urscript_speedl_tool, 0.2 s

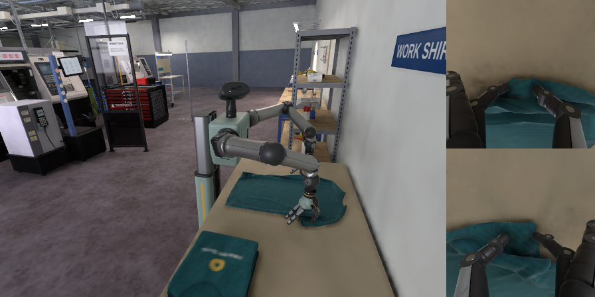R 401 796 992, 0 100 -1, -100 0 -8, 40, tips 0 -30 144, 23 103 129, 0 28 146, -23 101 131. L 562 798 1478, 0 100 0, 91 0 -42, 40, tips 0 30 145, 23 -100 131, 0 -28 146, -23 -103 129. Base. Camera 822, -1 36 93, 100 3 0

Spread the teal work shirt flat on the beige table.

speedl(in_tool([0.003, 0.001, 0.007, 0.00, 0.00, 0.00]), a=5) # right
rq_move(174) # right
set_thumb([0.000, 0.000, 0.000]) # right
set_index([0.000, 0.000, 0.000]) # right
set_middle([0.000, 0.000, 0.000]) # right
set_ring([0.000, 0.000, 0.000]) # right
speedl(in_tool([0.000, 0.004, 0.006, 0.00, 0.00, 0.00]), a=5) # left
rq_move(173) # left
set_thumb([0.000, 0.000, 0.000]) # left
set_index([0.000, 0.000, 0.000]) # left
set_middle([0.000, 0.000, 0.000]) # left
set_ring([0.000, 0.000, 0.000]) # left
set_base([0.000, 0.000, 0.00])
